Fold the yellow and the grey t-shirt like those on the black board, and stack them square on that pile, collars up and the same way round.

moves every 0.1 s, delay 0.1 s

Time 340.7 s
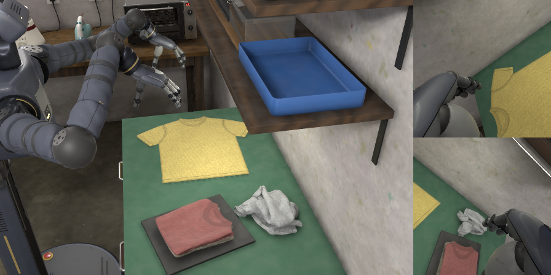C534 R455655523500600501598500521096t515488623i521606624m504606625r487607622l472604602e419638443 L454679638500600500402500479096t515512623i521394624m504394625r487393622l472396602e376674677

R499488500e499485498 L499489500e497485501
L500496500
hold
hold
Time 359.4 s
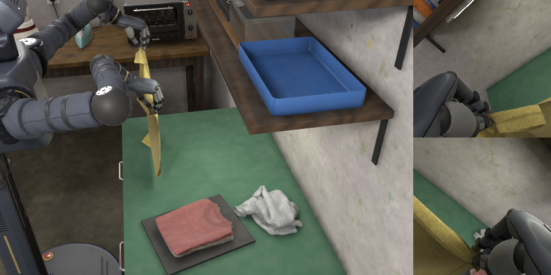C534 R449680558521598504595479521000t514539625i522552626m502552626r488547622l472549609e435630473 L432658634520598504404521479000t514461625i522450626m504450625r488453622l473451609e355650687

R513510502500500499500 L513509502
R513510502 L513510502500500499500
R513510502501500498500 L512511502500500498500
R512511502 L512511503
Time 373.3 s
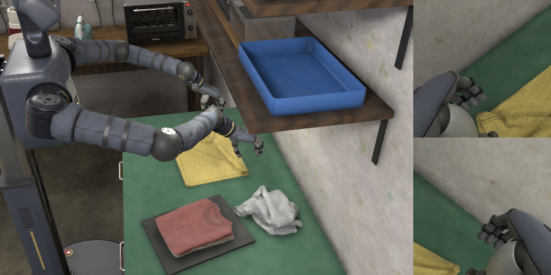C534 R528738572515599503597485521047t515516625i521578625m504578625r487578622l472580609e461674495 L497738648500600500402500479047t515485624i521422625m504422625r487422622l472420609e399680677

hold
Rt500503500i500498500m500498500r500497500l500497500 Lt500502500i500497500m500497500r500497500l500497500
R501504502500500501500t500511500i500490500m500489500r500489500l500489500 L501504500t500506500i500493500m500493500r500493500l501495500
R499506504500500502500t500512500i500489500m500488500r500488500l500488500 L500506500t500506500l501496500
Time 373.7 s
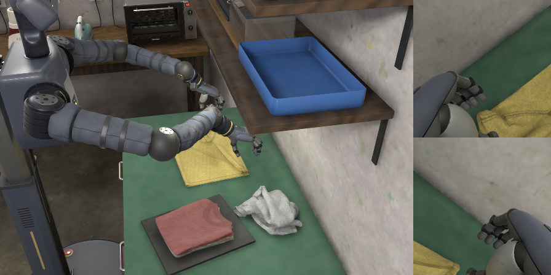C534 R527738572515599503597484521044t515518625i521577625m504577625r487576622l472578609e461674495 L495737647500600500402500479050t515485624i521421625m504421625r487420622l472418609e399680677

R497508507499500503500t500511500i500489500m500488500r500489500l501490500 L497509500l500497500
R496511508499500504500t500505499i500498500m500499500r500496500l501496500 L495511500l500498500
R495513510499500504500t500501500i500499500m500499500r500498500 L495513501
R496514510499500504500t500503499i500498500m500499500r500499500l500499500 L496514501l500499500
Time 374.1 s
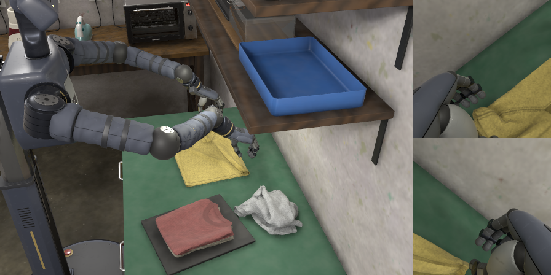C534 R526742575510599502597490521021t515530624i521566625m504566625r487564622l473566609e461675499 L494742647500600500402500479060t515491624i521415625m504416625r487415622l473413609e398681677

R497514510499500504500t501515496i500491498m500494499 L496514500
R496513510499500504500t500501500i500497500m500497500 L496513500
R496511509500500504500t501508498i500496499m500498499 L496512500
R496510508500500504500t499493502i500502501m500501500 L496511500
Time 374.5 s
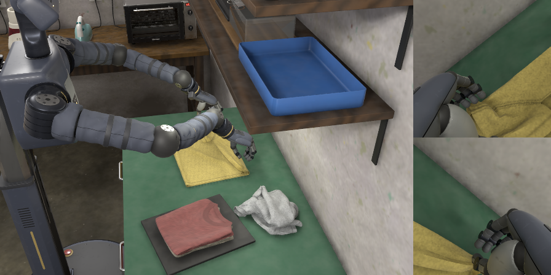C534 R524748580504600501598496521010t515536623i521561625m504562625r487563622l473566609e460678505 L493748648500600500402500479060t515491624i521415625m504416625r487415622l473413609e397684677

R497508506 L497508500
R498506505499500501500m500501501 L499506500
R500503502499500501500 L499503500
hold
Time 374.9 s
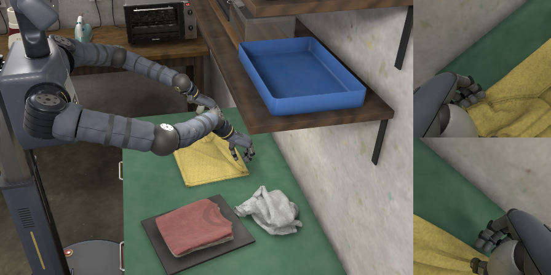C534 R523751582500600500598500521016t515532624i521562625m504563625r487563622l473565609e459680510 L492751648500600500402500479060t515491624i521415625m504416625r487415622l473413609e396685677

hold
hold
R500502499 L500502500
R500504499 L500504499
R499507500 L500506499
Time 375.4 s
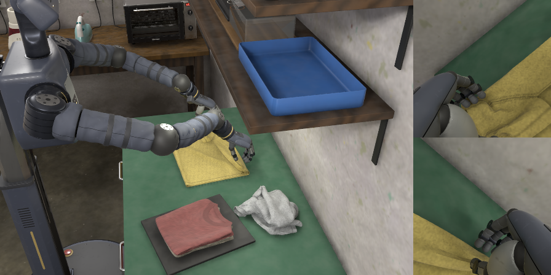C534 R523752582500600500598500521016t515531624i521562625m504563625r487563622l473565609e459680510 L491752648500600500402500479060t515491624i521415625m504416625r487415622l473413609e396686677

R499508500 L500508499
R500509500 L500509499
R500509500 L500509499
R500508500 L500509499
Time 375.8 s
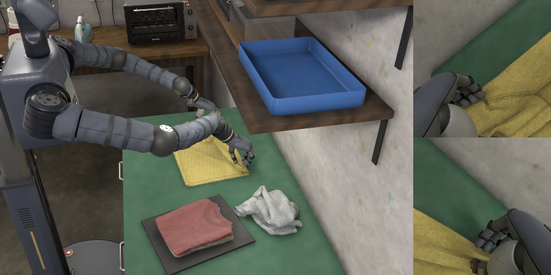C534 R523756582500600500598500521016t515531624i521562625m504563625r487563622l473565609e458682511 L492755647500600500402500479060t515491624i521415625m504416625r487415622l473413609e396687676

R499508500 L499508499
R499508500e499501502 L499507499
R499507500e499500502 L500507500
R500505500 L500505500
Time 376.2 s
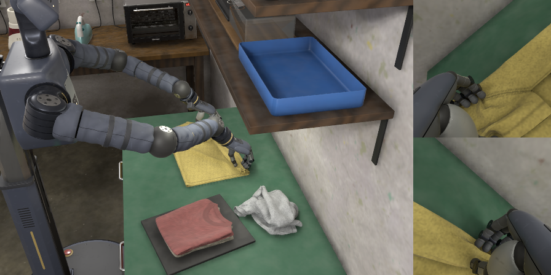C534 R522759582500600500598500521017t514531624i521562625m504563625r487563622l473565609e458683512 L491759647500600500402500479060t515491624i521415625m504415625r487415622l473413609e396689675

R500504500 L500503499
Rt501500500
L500502500m501500501
hold
hold
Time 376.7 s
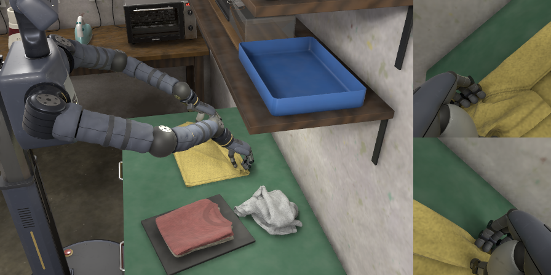C534 R522760582500600500598500521017t515531624i521562625m504563625r487563622l473565609e457684513 L492760647501600500402501479060t515491624i521415625m504416625r487415622l473413609e396690674

Ri501501500
Rt501495500i501506500m500504500r500504500l500504500 Lt500504500i500496500m500496500r500496500l500497500
R499501499t501485500i501516500m500514500r500513500l500511500 L498502499t500512500i500488500m500486500r500487500l500490497
R498501499t501479500i500519500m500518500r501512500l500514500 L497502499t500519499i500481499m500475499r500482500l500486494
R497501499t501480499i499511500m500517499r501511500l500511500 L497502499i500485500m501474499l500490496
R497500500t500492500m500506500r500506500l500506500 L497502500m501479498r500492499l499493497
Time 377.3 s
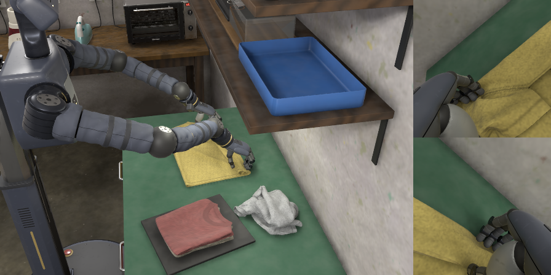C534 R522760582500600500598500521042t516519624i522576625m504575625r487574622l472575609e457684512 L491760647501600500402501479083t515502624i521403625m504405625r487403622l473404606e396690674

R498500500t499501500m500499500l500503500 L497501500m500488498l499496498
R498500500t499509500i500498500m500498500r500498500l500497500 L497501500m500494499
R497500499t500518499i500493500m500497500 L497500500m500499500
R497500499t501525496i500489499m500495499r500496500 L497500500m500503501
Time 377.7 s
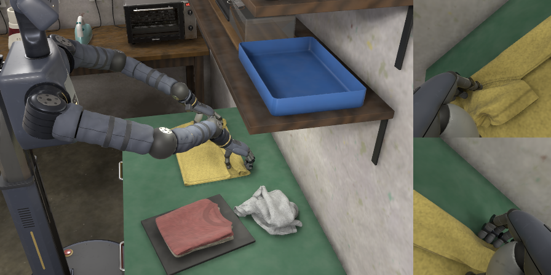C534 R521760582500600500598500521052t515513624i521580625m504580625r487579622l472581610e458684511 L489760646500600500402500479096t515510623i521397625m505385623r487395621l472397603e395690675

R497500499t501517497m500494499r500496500l500497500 L497500499m499506501
R497500499t500507499i500494499m500494500r500494500l500494500 L497500499m499508501
R497500499t500498501m500495500r500493500l500493500 L496501499m499508501e500497502
R497499500t499495502i500499501r500494500l500494500 L496501499m500508501
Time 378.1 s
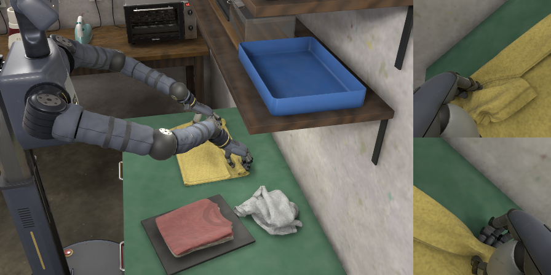C534 R519760582500600500598500521023t516534621i521569624m504574624r488573622l472575609e458684510 L488760646500600500402500479096t515510623i521397625m504388624r487395621l472397603e394690676

Rt500495502r500496500l500496500 L497500499m500507501
R500500500r500497500l500497500 L497500500m500506501
Rt500498501m500499501r500497500l500497500 L497501500m500505501
hold
